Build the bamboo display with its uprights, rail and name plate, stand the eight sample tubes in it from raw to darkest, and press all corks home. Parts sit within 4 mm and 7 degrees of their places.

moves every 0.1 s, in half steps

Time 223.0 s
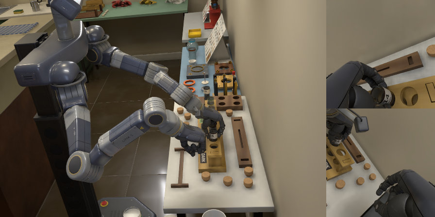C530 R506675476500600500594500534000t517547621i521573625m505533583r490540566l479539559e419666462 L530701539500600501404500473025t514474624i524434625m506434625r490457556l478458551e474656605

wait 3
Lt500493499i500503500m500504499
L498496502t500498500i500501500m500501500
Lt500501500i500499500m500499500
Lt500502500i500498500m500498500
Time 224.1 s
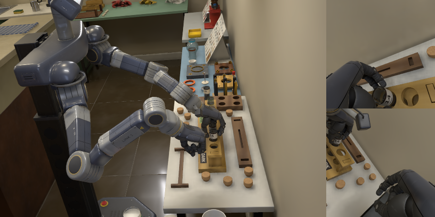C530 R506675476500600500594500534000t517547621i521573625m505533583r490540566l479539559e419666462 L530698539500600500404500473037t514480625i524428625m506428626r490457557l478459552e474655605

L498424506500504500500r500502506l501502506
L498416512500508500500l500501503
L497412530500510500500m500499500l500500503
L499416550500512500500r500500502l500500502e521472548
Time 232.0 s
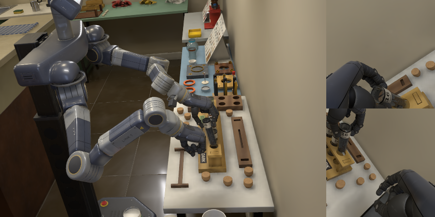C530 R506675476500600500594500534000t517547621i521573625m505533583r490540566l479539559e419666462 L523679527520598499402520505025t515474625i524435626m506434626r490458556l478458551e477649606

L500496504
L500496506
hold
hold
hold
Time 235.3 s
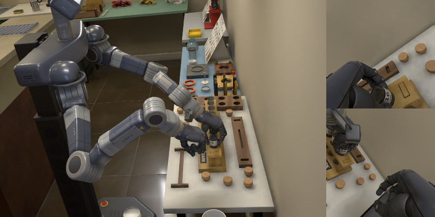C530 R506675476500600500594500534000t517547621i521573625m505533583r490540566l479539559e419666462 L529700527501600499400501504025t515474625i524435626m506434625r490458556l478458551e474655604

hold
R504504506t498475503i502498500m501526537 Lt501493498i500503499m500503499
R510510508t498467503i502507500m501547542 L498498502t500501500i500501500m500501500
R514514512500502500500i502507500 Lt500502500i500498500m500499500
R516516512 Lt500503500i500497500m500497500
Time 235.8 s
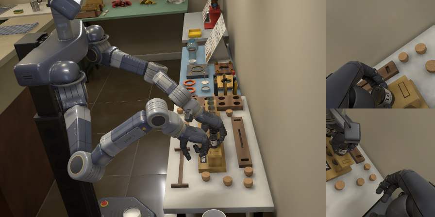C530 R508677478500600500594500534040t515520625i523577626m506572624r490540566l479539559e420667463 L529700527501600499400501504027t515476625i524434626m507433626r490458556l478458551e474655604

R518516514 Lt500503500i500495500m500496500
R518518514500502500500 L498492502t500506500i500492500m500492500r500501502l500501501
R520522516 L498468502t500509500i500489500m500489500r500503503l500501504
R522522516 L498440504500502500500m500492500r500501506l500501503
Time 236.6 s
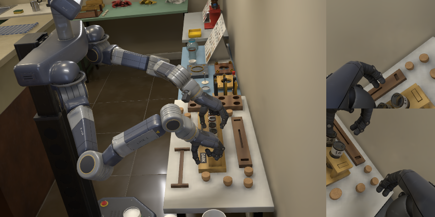C530 R518687483500600500595500532050t515514624i524579625m506580625r490540566l479539559e426670467 L529680530501600499401501513050t515486625i524421626m507421626r491461563l479460558e478647608

R522522518500502500500 L523450578500520500500r500500502
R524522518 L528480595500520502500l500501501
R522522516500502500500 L530508599500520502500r500500502
R522522516 L530522599500520500500
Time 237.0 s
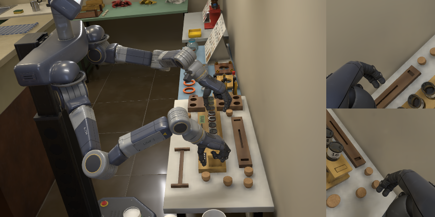C530 R524692487500600500595500530050t515514624i524579625m506580625r490540566l479539559e429671469 L536674549501600499404501528050t515486625i524421626m507421626r491461565l479461559e481649626

R520522514500502498500 L528530597500520500500e490530586
R520522514498502498500 L528532597500520500500
R520522516498502500500 L528532597500522500500
R522522516500502500500e518496506 L530534597500522500500
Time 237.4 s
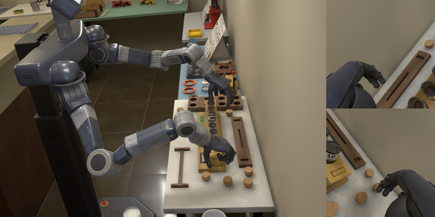C530 R529697490500600500596500529050t515514624i524579625m506580625r490540566l479539559e432672472 L542681570500600499410501543050t515486625i524421626m507421626r491460566l479461559e477657645

R520522514 L530534597500520500500
R520522514500502498500 L528532597500518500500
R516522512 L528534597502514500500e479510546
R514522510500502500500 L528536597502510500500
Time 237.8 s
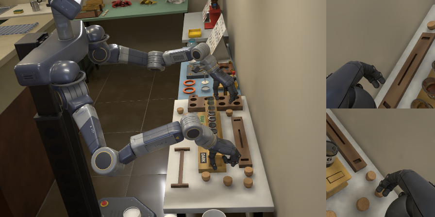C530 R533703493500600500596500528050t515514624i524579625m506580625r490540566l479539559e435673473 L549689592500600499417500555050t515486625i524421626m507421626r491460566l479461559e472661656

R512520508 L528540595
R508520508500502500500 L528546591
R504516506 L525554580
R502514504 L519560566
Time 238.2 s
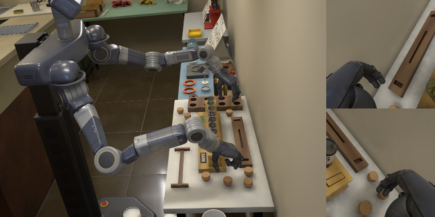C530 R536707494500600500596500527050t515514624i524579625m506580625r490540566l479539559e436674475 L556700611500600500418500557050t515486625i524421626m507421626r491460566l479461559e468665662

R502512502 L511556540
R500508502 L504544520
R498504500 L498524506
L498506502
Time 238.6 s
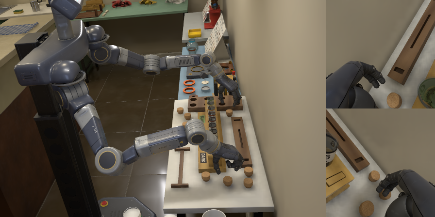C530 R536710495500600500596500527050t515514624i524579625m506580625r490540566l479539559e436675476 L558710617500600500418500557050t515486625i524421626m507421626r491460566l479461559e466668662

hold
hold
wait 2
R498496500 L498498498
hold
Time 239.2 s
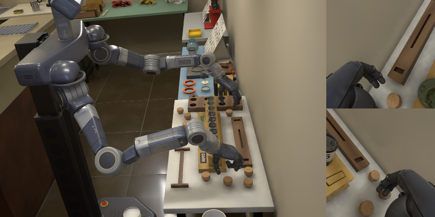C530 R536709494500600500596500527050t515514624i524579625m506580625r490540566l479539559e436674476 L558710617500600500418500557050t515486625i524421626m507421626r491460566l479461559e466668661

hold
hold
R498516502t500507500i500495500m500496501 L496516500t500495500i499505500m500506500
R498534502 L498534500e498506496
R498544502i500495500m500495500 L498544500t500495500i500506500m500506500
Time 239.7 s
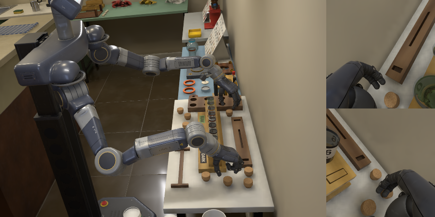C530 R536713495500600500596500527042t515519624i524576626m506577626r490540566l479539559e436676477 L558714617500600500418500557043t515483625i524424626m507425626r491460566l479461559e465669661

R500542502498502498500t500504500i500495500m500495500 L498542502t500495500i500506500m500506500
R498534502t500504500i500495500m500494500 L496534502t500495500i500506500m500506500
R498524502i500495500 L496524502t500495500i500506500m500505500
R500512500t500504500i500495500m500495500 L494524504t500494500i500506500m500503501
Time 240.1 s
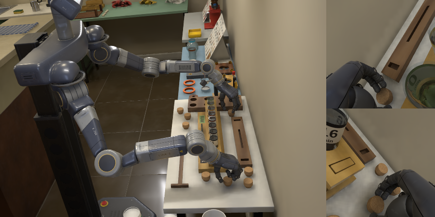C530 R536721494501600499597500526032t515524624i524570626m506571626r490540566l479539559e435679479 L558719616502600499418502557030t515477625i524431626m506433624r491460566l479461559e465671660

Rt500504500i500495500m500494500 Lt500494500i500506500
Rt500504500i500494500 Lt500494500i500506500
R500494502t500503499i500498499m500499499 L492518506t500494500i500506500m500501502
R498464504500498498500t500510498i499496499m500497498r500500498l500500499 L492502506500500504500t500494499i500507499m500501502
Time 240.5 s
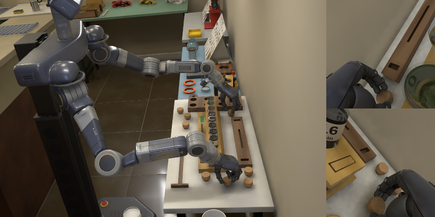C530 R536721494500600499597500526028t515524625i524567626m506567626r490540566l479539559e435679479 L559719616503600499418502557019t515470625i524437626m506435623r491460566l479461559e465671660

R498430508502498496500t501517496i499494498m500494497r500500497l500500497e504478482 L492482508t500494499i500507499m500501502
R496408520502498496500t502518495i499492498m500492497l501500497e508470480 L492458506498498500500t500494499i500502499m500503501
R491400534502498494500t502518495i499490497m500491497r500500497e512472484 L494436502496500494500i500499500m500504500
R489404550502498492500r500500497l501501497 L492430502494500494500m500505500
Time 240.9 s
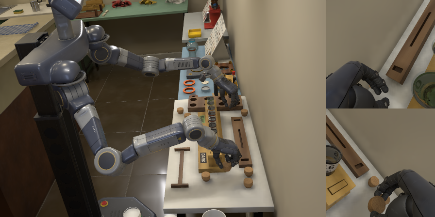C530 R536706498503600501596497527025t515527624i524567626m506568625r491540563l479539557e436674475 L558713617503600498418503556009t516464624i524442625m506437625r491460566l479461559e464670663

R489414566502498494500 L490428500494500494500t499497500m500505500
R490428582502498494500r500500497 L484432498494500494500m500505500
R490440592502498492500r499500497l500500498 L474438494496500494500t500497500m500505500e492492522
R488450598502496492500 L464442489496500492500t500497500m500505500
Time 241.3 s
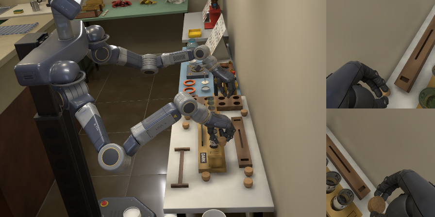C530 R534687516510599502595490529025t515527624i524567625m506567625r491540559l479540554e440671476 L555696616509599494418510556003t515461624i524441625m506444625r491460566l479461559e462669667

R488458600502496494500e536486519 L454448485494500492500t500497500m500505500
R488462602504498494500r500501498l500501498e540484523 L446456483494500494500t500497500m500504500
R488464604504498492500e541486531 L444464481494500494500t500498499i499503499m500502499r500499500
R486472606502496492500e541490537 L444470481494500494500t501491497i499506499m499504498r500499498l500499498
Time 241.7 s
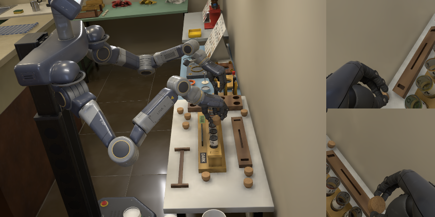C530 R532678539515599505594484530025t515527624i524567625m506567625r490541557l479541552e448669481 L544686612515598490419518555000t515458624i524441625m506448626r491460566l479461559e456672671

R488482604502496492500e539494541 L446478483496500496500t502485494i498509498m499507496r500500497l501500497
R488510594502498494500r500502499l500501500e527508541 L454490485498500496500t502485494i499507498m499508496l501500497
R491536576502498494500e511520536 L464500487498502496500t500495498i500502499m500504498r499500497l501499497
R493546546502498494500 L478512492t500501500i500499500m500501500r499500497l501500497
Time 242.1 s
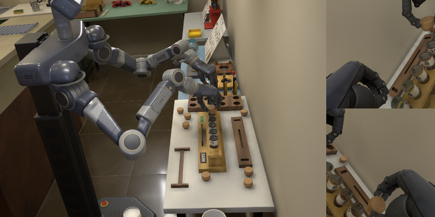C530 R530680559520598506592479532025t515527624i524567625m506567625r490542556l478542551e454670490 L534684609519597487420522555000t516454623i523446624m506449625r490460563l479461556e451677673

R496544518 L490516494498500500500r500500497l500500498
R496528502 L496512496r500499498l500499498
Ll500499500
R498500498
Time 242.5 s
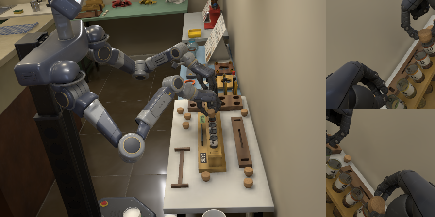C530 R530686561521598507592478532025t515527624i524567625m506567625r490543556l478542551e452674491 L534686608518597487420523555000t516457623i523445625m506449625r490459560l479460554e449679672

Ll500500501
Lr500499500
hold
R498498498 L498498500
Lr500500501
R498498498
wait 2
R500502498504498500500 L530510503506508494500m500501499
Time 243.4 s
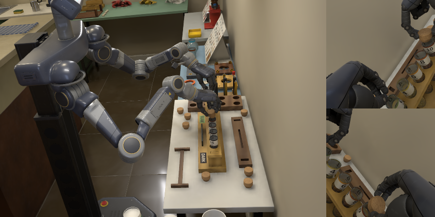C530 R530686561521597507592478532025t515527624i524567625m506567625r490543556l478542551e452674491 L534687608519597487420523556000t516457623i523445625m506449625r490459561l478460555e449678672

R500506498508498502500 L564524507514518490500t499506501i501494501m501494500r500500501l500501501
R500508498 L584530510518524488500t499519502i501484501m501482501r500501503l500500502
R498506498504500500500 L594534510518526484500t499527501i501478500m500479500r500501505l500500502
R494504498 L596538512518528482500t500523500i500482500m500478500l500500502
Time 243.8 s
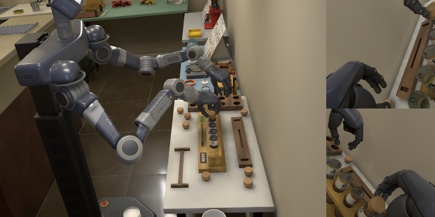C530 R530688561520597511592477532025t515527624i524567625m506567625r490543556l478542551e450676491 L554694611526596496434521572032t515477625i524427625m506431625r490460564l478460557e458672669

R492502498500500502500 L592540512520528482500l500500502e555460463
R496502500496500508500 L588546512520526484500
R502504502494500514500 L578552509518526484500t500502500
R506506502494500518500t503518495 L552552505514520486500l501501502
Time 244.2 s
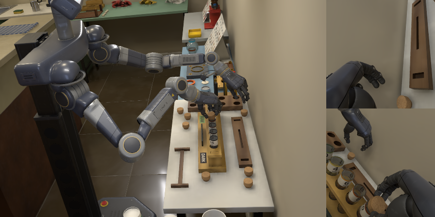C530 R530689561513599508593485533025t515527624i524567625m506567625r490543556l478542551e452674492 L573705614536593503452516586050t515485624i524421625m507421625r490460566l478460558e469665658

R508504502494500520500 L526544502510514490500
R506504504494500520500 L508524502506508494500l501501501
R504504504494500516500 L498504500
R502500502496500508500
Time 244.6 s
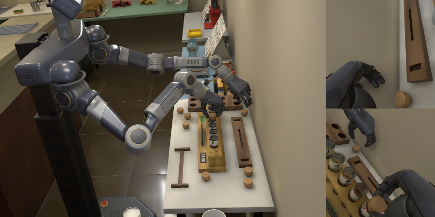C530 R531691562499600504594500533025t516526624i524567625m506567625r490543556l478542551e459668495 L575710614539592505457514589050t515486624i524421625m507421625r490460566l479461560e471664654

hold
hold
R498500498 L498516500t500496500i500504500m500504500
L498536500t500495500i500505500m500505500
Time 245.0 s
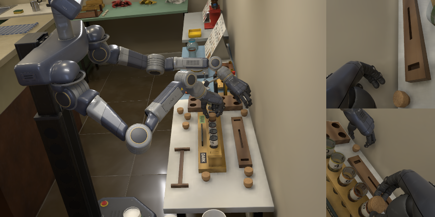C530 R532691561499600503594500533025t516526624i524567625m506567625r490543556l478542551e459668495 L575712614539592505457514589046t515484624i524423626m507423625r490460566l479461560e471665653

L498544500t500495500i500505500m500505500
L498542500t500496500i500505500m500505500
L496534500t500496500i500505500m500505500
L496524500t500496500i500505500m500505500
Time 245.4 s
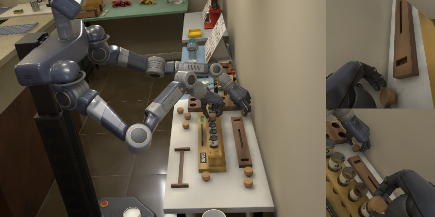C530 R532691561499600503594500533025t516526624i524567625m506567625r490543556l478542551e459668495 L576721614539592505457514589035t515479624i524429626m506429625r490460566l479461560e471667650

L496512500t500496500i500505500m500505500
Lt500496500i500505500m500505500
Lt500496500i500506500m500505500
L496492500t500497499i500502499m500501499
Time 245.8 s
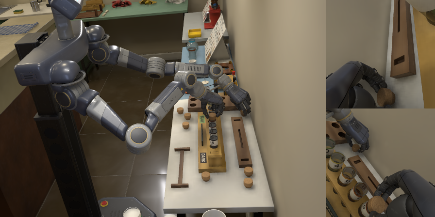C530 R532691561499600503594500533025t516526624i524567625m506567625r490543556l478542551e459668495 L576722614539592505457514589029t515477625i524434626m507433626r490460566l479461560e471668649

Rt500518495m500492498 L494464500498494498500t501490497i499504498m500503498r500500498l500500498
L488434498496488496500t501483496i499506498m499506498r500500497l500500497e487500544
L468428495496484496500t501482496i499508498m499507498l501500497e473508558
L450434493494482496500r500500497l501500497e461518557
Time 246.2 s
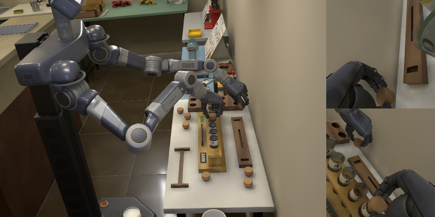C530 R532691562499600503594500533025t515526624i524567625m506567626r490543556l478542551e459668495 L571709614541591507449517584027t515474624i524433625m506433625r490460563l479461557e467669658

L436436491492480494500i498510498m500508497r500500497
L424432487492478494500l500500498
L414432484492476494500r500500497l500500498
L412432484492476494500
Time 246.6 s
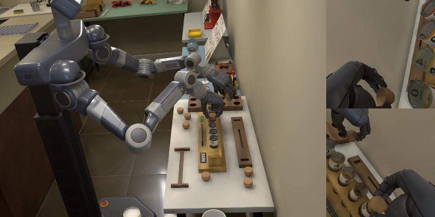C530 R532691562499600503594500533025t515527624i524567625m506567626r490543556l478542551e459668495 L554695611545589509437525573026t515475624i523433626m506434625r491460560l479461554e455676668

L414430484490476494500r500499497l500499498
L416432486490474494500
L424446489492476496500
L438472489496482498500r499499499l500499499
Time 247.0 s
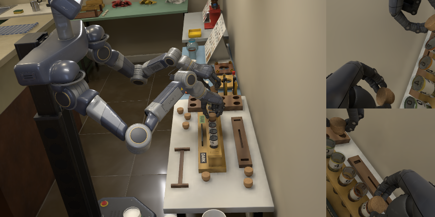C530 R531691561499600503594500533025t515527624i524567625m506567626r490543556l478542551e459668495 L537682609548587511426534559026t515475624i523433626m506434625r491459558l479460552e447683668

L458500491498488498500
L478526496498490498500
L492532498498492498500r500499499l500499499e478520490
L496518498
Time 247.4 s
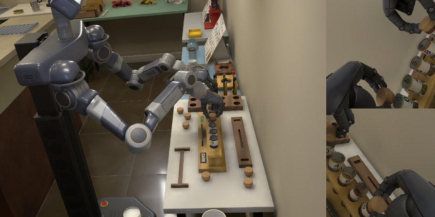C530 R532691561499600503594500533025t515527624i524567625m506567626r490543556l478542551e459668495 L533686608549586513423536553026t515475624i523433626m506434625r490458557l478459551e441689665

L498504500
hold
Rt502518495
hold
L498500500500502502500
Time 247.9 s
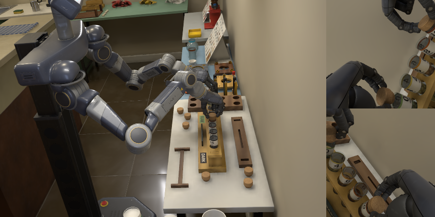C530 R532691561499600503594500533025t515526624i524567625m506567626r490543556l478542551e459668495 L533687608549586512423536553026t515475624i523433626m506434625r490458556l478458551e441689665

L498502502494504508500
L500504504490506516500
L500504502492504512500
L498502500
